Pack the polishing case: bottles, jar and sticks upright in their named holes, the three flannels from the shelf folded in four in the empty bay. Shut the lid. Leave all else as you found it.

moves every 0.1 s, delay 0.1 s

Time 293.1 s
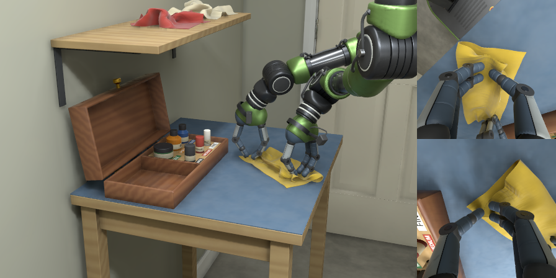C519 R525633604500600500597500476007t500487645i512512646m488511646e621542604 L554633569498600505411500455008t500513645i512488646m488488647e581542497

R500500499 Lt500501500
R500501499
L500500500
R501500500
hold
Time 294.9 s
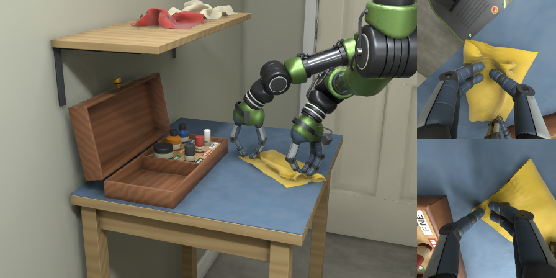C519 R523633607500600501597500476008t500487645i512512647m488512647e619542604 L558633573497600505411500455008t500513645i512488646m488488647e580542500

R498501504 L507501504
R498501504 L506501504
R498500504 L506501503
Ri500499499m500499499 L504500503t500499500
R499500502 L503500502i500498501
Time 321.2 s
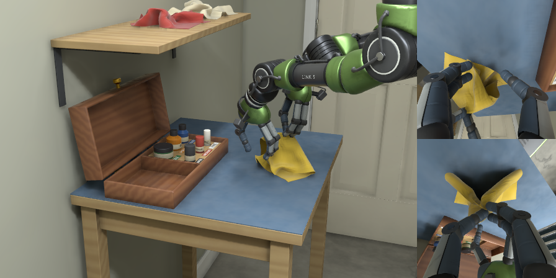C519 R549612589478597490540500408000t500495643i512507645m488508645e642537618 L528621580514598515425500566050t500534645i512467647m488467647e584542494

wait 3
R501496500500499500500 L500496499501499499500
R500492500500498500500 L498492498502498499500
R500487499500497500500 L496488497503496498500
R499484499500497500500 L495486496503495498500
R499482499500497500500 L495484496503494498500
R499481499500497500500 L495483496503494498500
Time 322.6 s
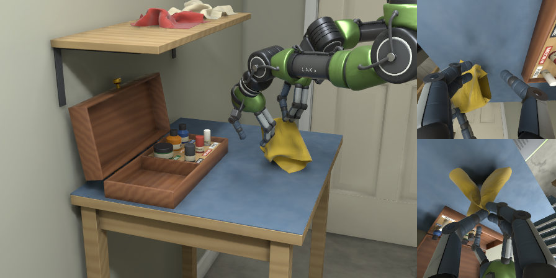C519 R548599589479597488547500412000t500495643i512507645m488508645e644536619 L524610577517595526416500555050t500534645i512467647m488467647e587541491

R499482499500496501500 L494483496504494498500
R500483499 L495484496503495498500
R500484499500497500500 L496486496503495498500
R500487499 L496488497502496498500
R500489499500498500500 L497491498502497499500
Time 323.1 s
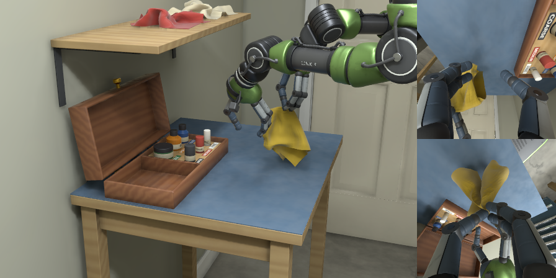C519 R547592589479597487551500414000t500495643i512507645m488508645e645535619 L522603576517593532412500548050t500534645i512467647m488467647e589541490

L498494499
hold
hold
hold
hold
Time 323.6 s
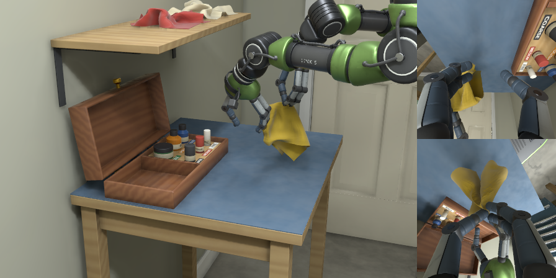C519 R547590588479597487552500415000t500495643i512507645m488508645e645535619 L521601576517593533411500546050t500534645i512467647m488467647e589541490

hold
hold
hold
hold
hold
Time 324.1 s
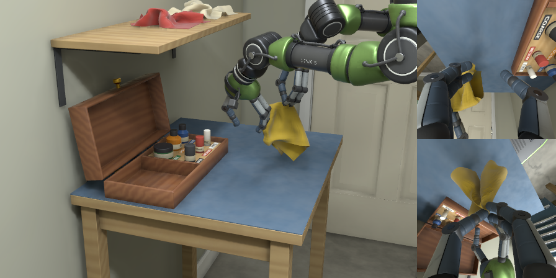C519 R547590588479597487552500415000t500495643i512507645m488508645e645535619 L521601576517593533411500546050t500534645i512467647m488467647e589541490

hold
hold
hold
hold
hold
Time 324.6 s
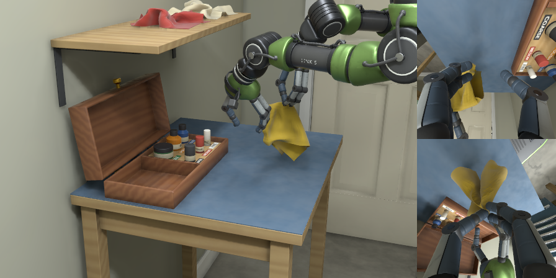C519 R547590588479597487552500415000t500495643i512507645m488508645e645535619 L521601576517593533411500546050t500534645i512467647m488467647e589541490

hold
R498499499502497498500 L501500497501498499500t500498500i500502500m500502500
R495498499504493496500 L501500495502496499500t500495500i500505500m500505500
R492497499507490493500 L500501491503494499500i500505500m500505500
R491497499508487492500 L500501489503493499500t500495500i500505500m500505500
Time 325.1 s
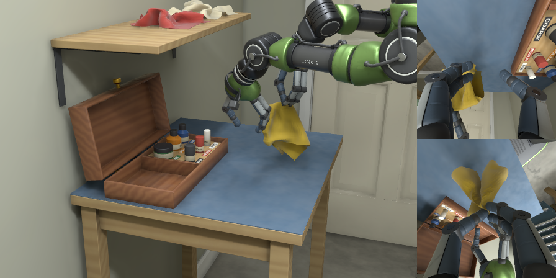C519 R546589588484598490558501418000t500495643i512507645m488508645e642537617 L521602575517592536410500543043t500530646i512471647m488471647e591541489

R490497499509486491500 L500501487504492499500t500496499i500503499m500503499
R490497500509485490500 L500501487504491499500t500489497i500508498m500509498
R490496500510485490500 L501501487504491499500t500497499i500503499m500503499
R490496500510484490500 L501502488504491499500t500493498i500506499m500506499
R490497499510485491500 L500502488504491499500t500504502i500498501m500497501
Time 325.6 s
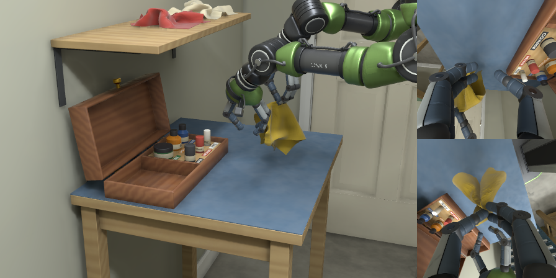C519 R541588589499600502575502433000t500495643i512507645m488508645e633540612 L521602569513589543405499531028t500522644i512477645m488478645e596540486

R490497499509485491500 L501502487504491499500i500497501
R489498497510485492500 L501501487504491499500
R489498496511485493500 L502502487504492498500
R489499496512485494500 L503502488505492499500
R490499495513485495500 L505503488506493499500
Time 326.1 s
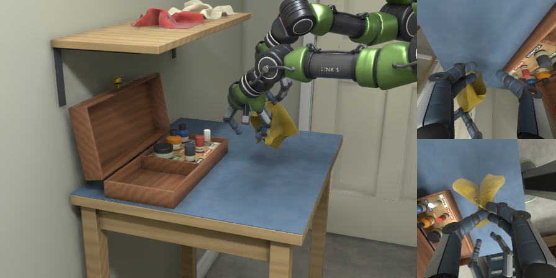C519 R537587588509598519588501452000t500495643i512507645m488508645e624541608 L521603564509586550402500518034t500526646i512475646m488475646e601538483

R490500495513485496500 L507504488506493499500
R490500495513485496500 L507504489506493499500
R489500495512485496500 L508504489506493499500
R489500495512485495500 L508504489507494500500
R490500495512486496500 L508504490506495500500
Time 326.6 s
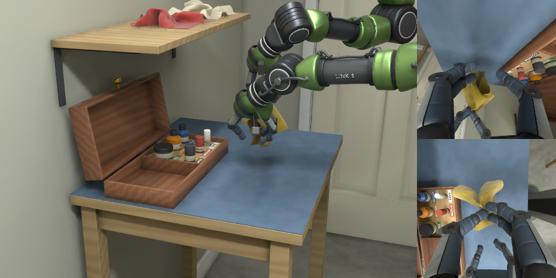C519 R532588586509591540596502474000t500495643i512507645m488508645e617542605 L523605560505581559400500508034t500526646i512475646m488475646e608536481

R491500496511487496500 L506503490506495500500
R493500497509489497500 L506503492505496499500
R495500498507492498500 L505502494504497499500
R498500499504495499500 L504501497502498500500
hold
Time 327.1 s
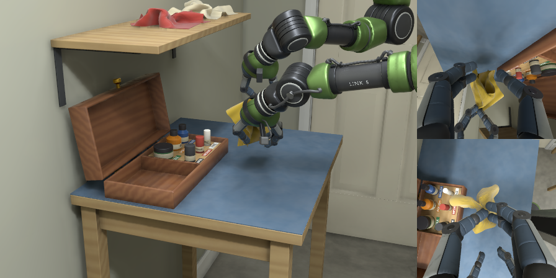C519 R529588585506585552599500489000t500495643i512507645m488508645e614542603 L525606556502577564400500502034t500526646i512475646m488475646e613534480

L501500500
hold
hold
hold
hold
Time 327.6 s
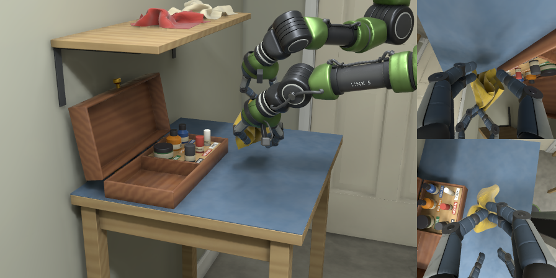C519 R528588585505585553599500489000t500495643i512507645m488508645e614542603 L526606556501577564400500502034t500526646i512475646m488475646e613534480

R501500501
L501500501
hold
hold
hold
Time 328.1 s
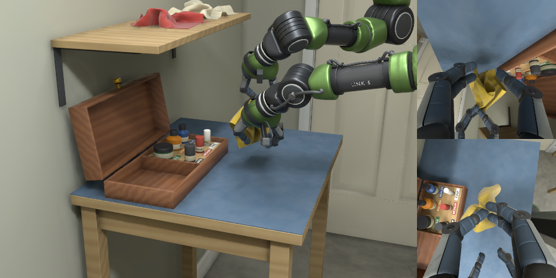C519 R528588585505585553599500489000t500495643i512507645m488508645e614542603 L526606557501577564400500502034t500526646i512475646m488475646e613534480

hold
hold
hold
hold
hold
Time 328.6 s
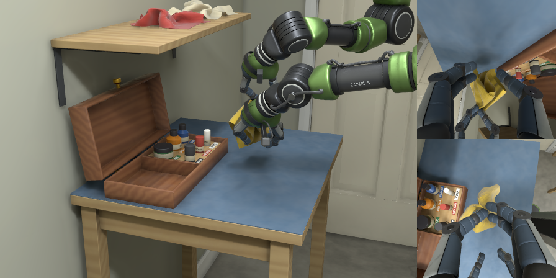C519 R528588585505585553599500489000t500495643i512507645m488508645e614542603 L526606557501577564400500502034t500526646i512475646m488475646e613534480

hold
hold
hold
hold
hold
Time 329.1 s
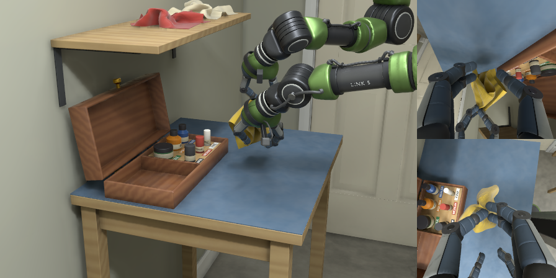C519 R528588585505585553599500489000t500495643i512507645m488508645e614542603 L526606557501577564400500502034t500526646i512475646m488475646e613534480

hold
hold
L500499500
hold
hold
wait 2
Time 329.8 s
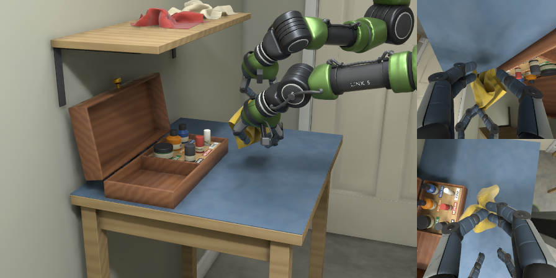C519 R528588585505585553599500489000t500495643i512507645m488508645e614542603 L525606557501577564400500502034t500526646i512475646m488475646e613534480

hold
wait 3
R501499500497501500500 L501499499499500500500
R502499499494502501500 L500499498
R502499499490504503500 L500499497498500500500
R503499499488505504500 L500499496497500500500
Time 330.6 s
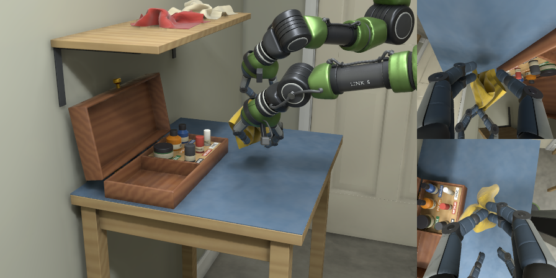C519 R529588585506587549599500488000t500495643i512507645m488508645e615542604 L525606556501577564400500502034t500526646i512475646m488475646e613534480

R503498499486505504500 L499498495497500500500
R503499499486505504500 L499498494497500500500
R503499499485506504500 L499498494497500500500
R502499498485506504500 L499498494496500500500
R502499498485506504500 L499498495496500500500
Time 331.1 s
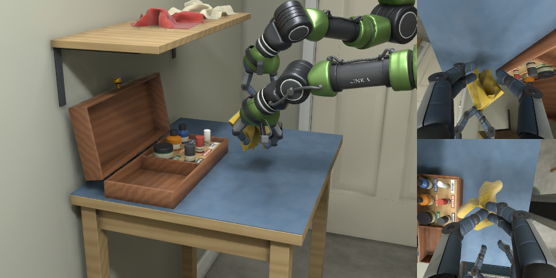C519 R529587584504596529598503479000t500495643i512507645m488508645e620542607 L525605554501580560400500502034t500526646i512475646m488475646e614534481

R502499498486505504500 L499498495
R503499498486505505500 L499498495497500500500
R503500499486506504500 L499498494497500501500
R503499499485506504500 L499498495496500501500
R503499499485506504500 L499499495496500500500
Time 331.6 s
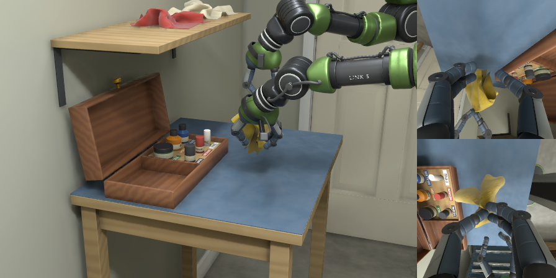C519 R530587583499600508595503470000t500495643i512507645m488508645e626541609 L524605551501583556400500502034t500526646i512475646m488475646e614534481

R503499498486505505500 L499499495496500500500
R503500498486505505500 L498498494497500500500
R502500499487505504500 L498498494497500500500
R502500499488505503500 L499498495
R502500499490504503500 L499499496498500500500
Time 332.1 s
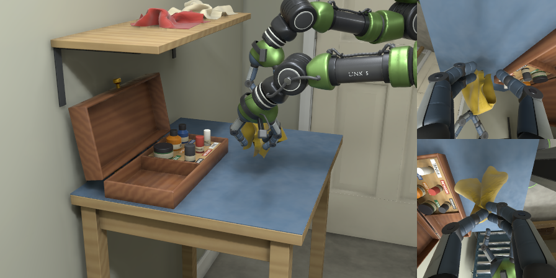C519 R531587582493599487593501463000t500495643i512507645m488508645e633540610 L523604549501586552400500502034t500526646i512475646m488475646e614534481

R502499499492503503500 L500499497498500500500
R502500499495502502500
hold
hold
hold
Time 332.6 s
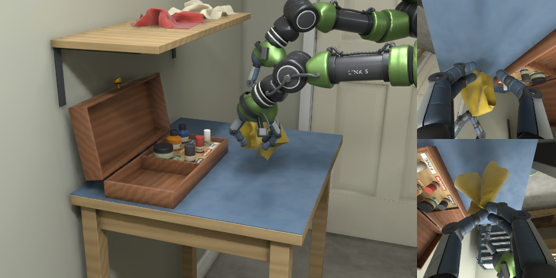C519 R531587581490597478591500459000t500495643i512507645m488508645e636539610 L523604548501587550400500502034t500526646i512475646m488475646e614534481

hold
hold
hold
hold
R500499500
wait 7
R502504502 L500500502
R503508503 L501501505500501501500
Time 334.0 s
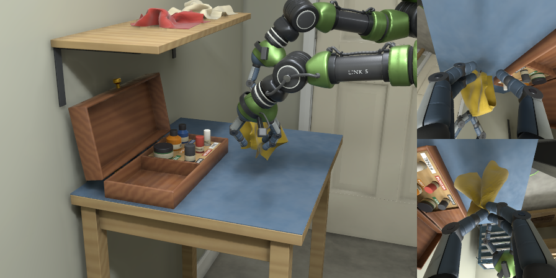C519 R531588581490597478591500459000t500495643i512507645m488508645e636539610 L523604548501587550400500502034t500526646i512475646m488475646e614534481

R504512506 L501501509499503501500
R505514508 L502502511499504500500
R506513512 L502502512499504500500
R507511515500501500500 L502502513499504500500
R508507517 L502501513499504500500
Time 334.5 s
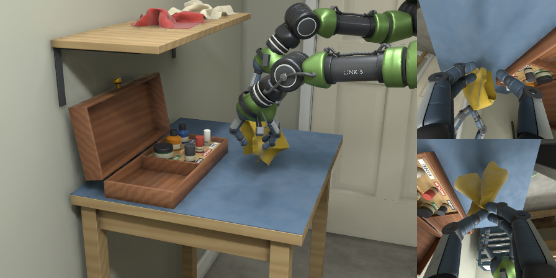C519 R533593585490597478591500459000t500495643i512507645m488508645e639538609 L523605552503587549400500507034t500526646i512475646m488475646e610535480

R509505518500502500500 L501501513499504500500
R509504518 L502502512500504500500
R508503518 L502502512500503500500
R508503518500501500500 L502502513499503501500
R508504518500502500500 L501501513499504501500
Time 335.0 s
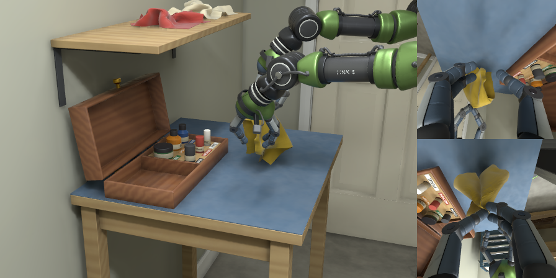C519 R536595593489597478590500457000t500495643i512507645m488508645e644537607 L524606558506588548401500512034t500526646i512475646m488475646e606536480

R508505518 L502502513499504500500
R508506518 L502502512499504500500
R508507517501501500500 L502502512499504500500
R509507517501502500500 L501501512499504500500
R508507517 L502502512499504500500
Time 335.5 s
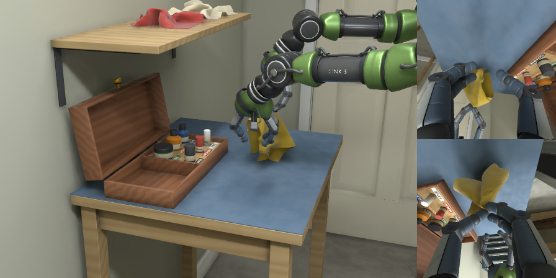C519 R539598601489597478589500455000t500495643i512507645m488508645e647536603 L524607563508589546402500518034t500526646i512475646m488475646e602538481

R508508517500502500500 L502502513500504500500
R508509517 L501502513500504500500
R508509517500501500500 L501501513499504500500
R508509516500501500500 L502502512499504500500
R508510515 L502502512499503501500
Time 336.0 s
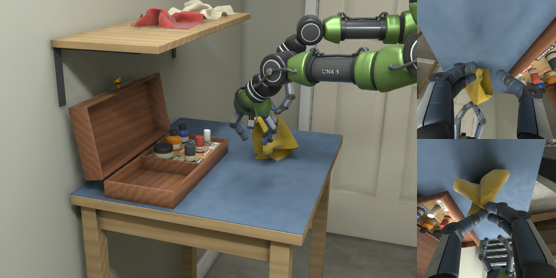C519 R543602608489597478588500453000t500495643i512507645m488508645e649535598 L525608569511589544403500524034t500526646i512475646m488475646e597539483

R508510515 L502502512499503501500
R508511515 L501501512499504500500
R507510514 L501501512500504500500
R506509513 L501501511500503500500
R505508511 L502501509500502500500
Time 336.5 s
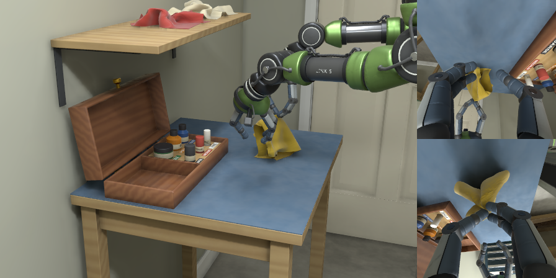C519 R546606615489597478588500453000t500495643i512507645m488508645e648535593 L525609574513590542404500529034t500526646i512475646m488475646e594540485

R504506508 L501501506499502500500
R503504504 L501501504
R502501502 L501500502500501500500
hold
hold
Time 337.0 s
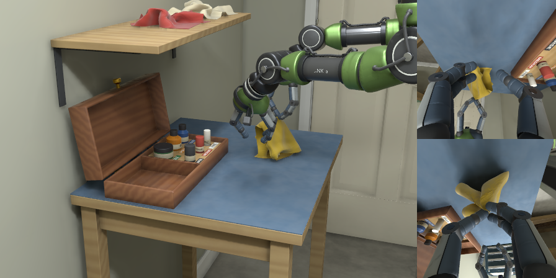C519 R547608617488597479588500453000t500495643i512507645m488508645e648535591 L525609576514590542405500531034t500526646i512475646m488475646e592540486

hold
hold
hold
R500500499
hold
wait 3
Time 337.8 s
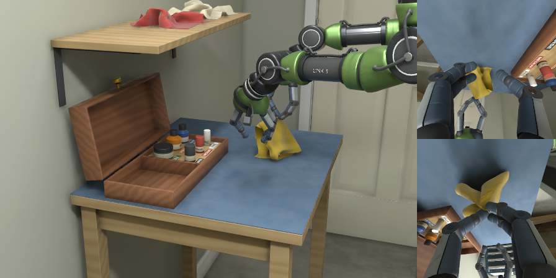C519 R546608617489597479588500453000t500495643i512507645m488508645e648535592 L525609576514590542405500531034t500526646i512475646m488475646e592540486

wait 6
R500494498500502500500 L503499496500497500500t500498499m500501500
R499488496501505500500 L505498492501494500500t500493498i500504499m500504499
R497481494501507499500 L508498488502491500500t500498500i500501500m500501500
R497477493501509499500 L510497485502489500500t500493498i500505499m500505499
R496474492501510499500 L511497483502487500500t500500501i500501500m500501500
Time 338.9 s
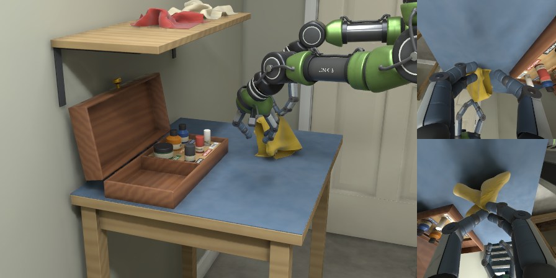C519 R546603615488597480585500447000t500495643i512507645m488508645e649535594 L527609573510589544402500522027t500522645i512477646m488477646e596539482

R496473491501511499500 L511497483502486500500t500503501i500500501m500500501
R495474490502512499500 L511497483502486500500
R493477490502514499500 L511498483502486500500
R490482489501517498500 L512498483502486500500t500501500
R488487488501519498500 L512498484502486500500
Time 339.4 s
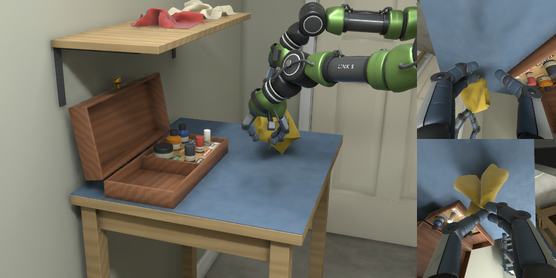C519 R543592611486598485573500431000t500495643i512507645m488508645e649535601 L532608565500588548400500501030t500524645i512477647m488477647e600536473

R487491487501521498500 L512498487503486500500
R487493487501521499500 L513499491503486500500
R486493487501521499500 L513500498503486500500
R486493487501521499500 L514501503503486500500
R487493487501521498500 L514502507503486501500
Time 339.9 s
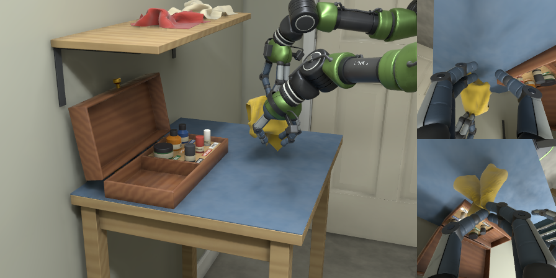C519 R537589606484598491548500412000t500495643i512507645m488508645e640538607 L538607562490586550402500480030t500524645i512477647m488477647e598534464

R487493487500521498500 L515503509503486501500
R487493487500521498500 L515503510503485501500
R487493487500520498500 L515503510503485501500
R488494487501519498500 L515502509503486501500
R489494489501517498500 L514502508503488501500
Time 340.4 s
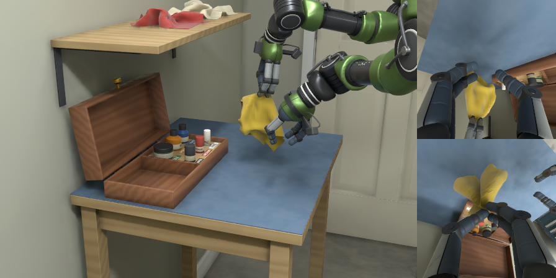C519 R531586600485599497519499402000t500495643i512507645m488508645e626541607 L543609566477583551409499460030t500524645i512477647m488477647e586535465

R491495491501515499500 L512502507502490501500
R493496493500511499500 L509501505501493500500
R497497495500507499500 L506501503501496500500
hold
L502500500500499500500
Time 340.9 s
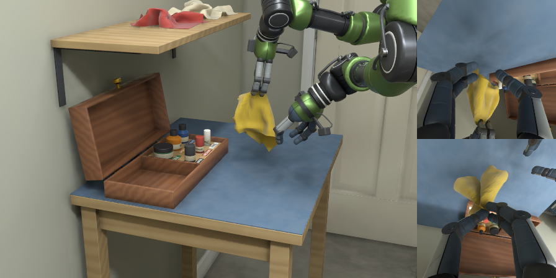C519 R529585597486599500503500400000t500495643i512507645m488508645e619542605 L546609568471582550413500450030t500524645i512477647m488477647e582537468

L501499500
hold
hold
hold
hold
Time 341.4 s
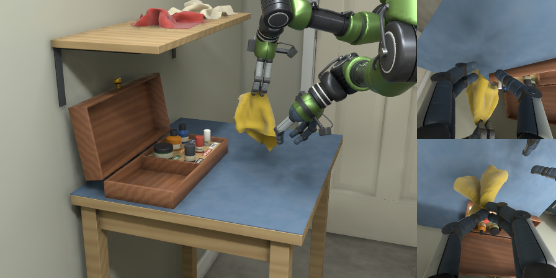C519 R529585597486599500503500400000t500495643i512507645m488508645e618542605 L546609568471582550413500450030t500524645i512477647m488477647e582537468

hold
hold
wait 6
L498500503500504500500t500503500i500497500m500497500
L494499505501508500500t500505500i500495500m500495500
L490498507502512501500
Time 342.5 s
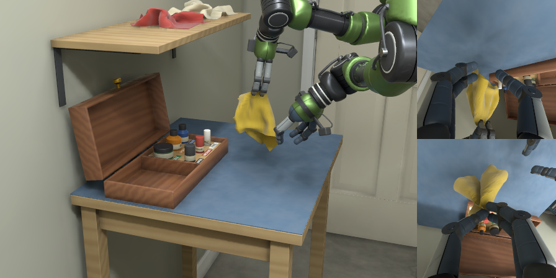C519 R529585597486599500503500400000t500495643i512507645m488508645e619542605 L546609569473582550412500452033t500526645i512476647m488476647e583537468

L488497509502515501500
L486497510502517501500
L486497511502518501500
L486497510502517501500
L488497510502515501500
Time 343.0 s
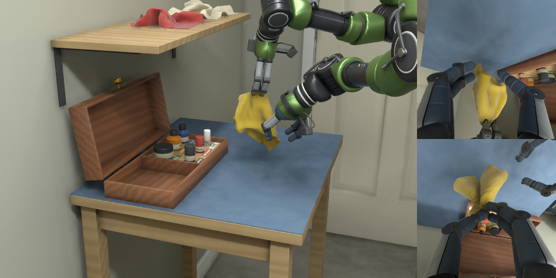C519 R529585597486599500503500400000t500495643i512507645m488508645e619542605 L540608573485580557403500474040t500529645i512472647m488472647e590536468

L490497508502512501500
L492498506502510501500
L495499503
hold
L500499500
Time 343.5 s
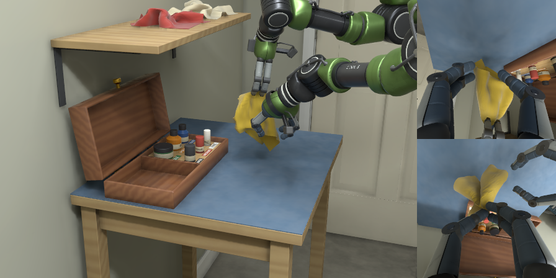C519 R529585597486599500503500400000t500495643i512507645m488508645e619542605 L537608576493579561401500489040t500529645i512472647m488472647e594536471

hold
hold
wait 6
L501500504
L501500507
L501501512
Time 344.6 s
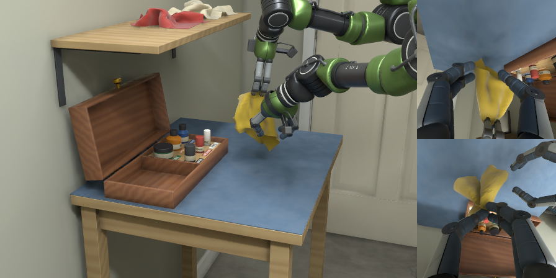C519 R529585597486599500503500400000t500495643i512507645m488508645e619542605 L536608577493579561401500489040t500529645i512472647m488472647e594537471

L502501514
L502501516
L501501516
L501501515
L501501514
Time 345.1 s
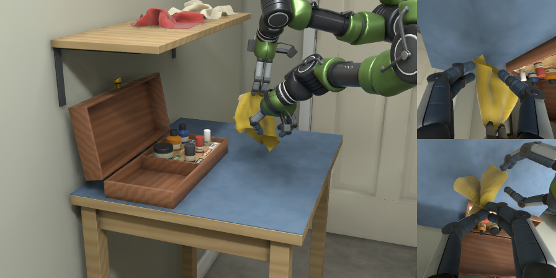C519 R529585597486599500503500400000t500495643i512507645m488508645e619542605 L537608584493579561401500489040t500529645i512472647m488472647e590538476

L501501511
L501500509
hold
hold
hold
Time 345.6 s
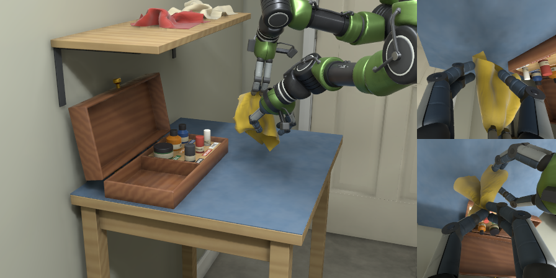C519 R529585597486599500503500400000t500495643i512507645m488508645e619542605 L537609587493579561401500489040t500529645i512472647m488472647e588539478

hold
Lt500495500i500506500m500506500
hold
Lt500495500m500506500
Lt500495500i500506500m500506500
Lt500495500i500506500m500506500
Lt500495500i500506500m500506500
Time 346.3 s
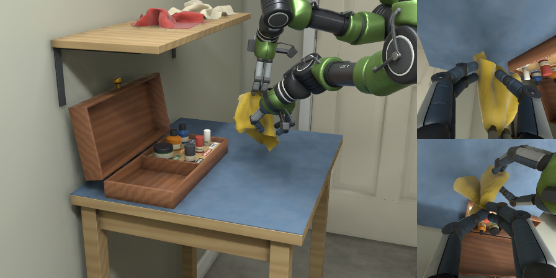C519 R529585597486599500503500400000t500495643i512507645m488508645e619542605 L537609587493579561401500489026t500522645i512479647m488480647e588539478

Lt500495500i500506500m500506500
Lt500495500i500506500m500506500
Lt500495500i500506500m500506500
Lt500495500i500506500m500506500
Lt500495500i500506499m500506499
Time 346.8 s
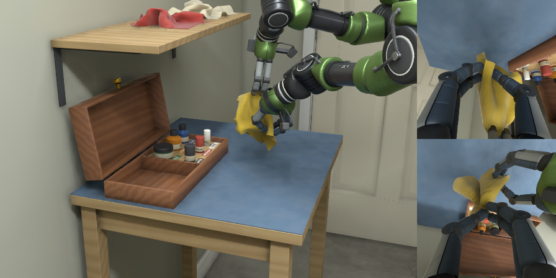C519 R529585597486599500503500400000t500495643i512507645m488508645e619542605 L537609587493579561401500489009t500515645i512488647m488489647e588539478

Lt500495500i500506499m500506499
Lt500495500i500505500m500506500
Lt500495500i500505500m500505500
Lt500494500i500505500m500506500
Lt500497499m500504499
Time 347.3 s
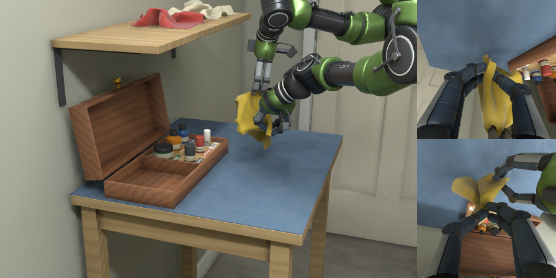C519 R529585597486599500503500400000t500495643i512507645m488508645e619542605 L537609587493579561401500489000t500511647i512494648m488494648e588539478

Lt500490496i500507497m500509496
Lt500483492i500513494m500514493
Lt500479489i500516492m500517491
Lm500517492
Lt500480490
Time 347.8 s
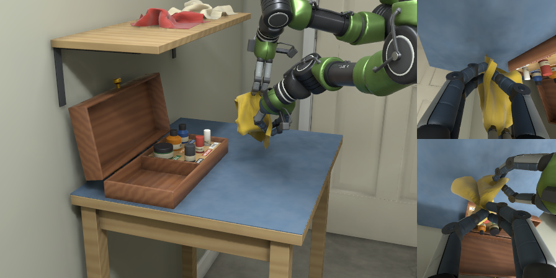C519 R529585597486599500503500400000t500495643i512507645m488508645e619542605 L537609587493579561401500489000t500509646i512495647m488495648e588539478

hold
hold
hold
hold
hold
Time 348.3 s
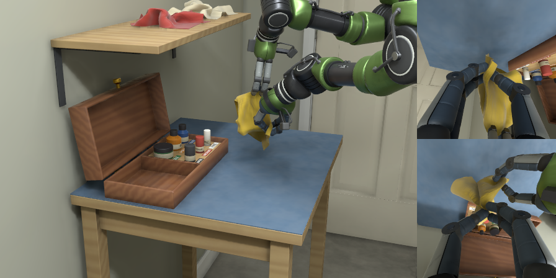C519 R529585597486599500503500400000t500495643i512507645m488508645e619542605 L537609587493579561401500489000t500509646i512495647m488496647e588539478

hold
hold
hold
hold
L501499500
R500500502499499501500 L500496499499500500500
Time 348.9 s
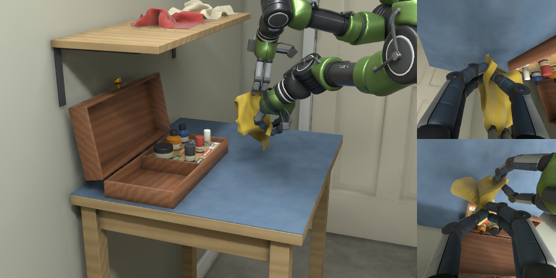C519 R529585597486599500503500400000t500495643i512507645m488508645e619542605 L537609587493579561401500489000t500509646i512495647m488496647e588539478

R500501504497498501500 L500492498498499500500
R500501506496497501500 L499487496497498499500
R500501507495496501500 L499484495497497499500
R499501508494496502500 L498482494497497499500
R499502509494496502500 L498481494496497500500
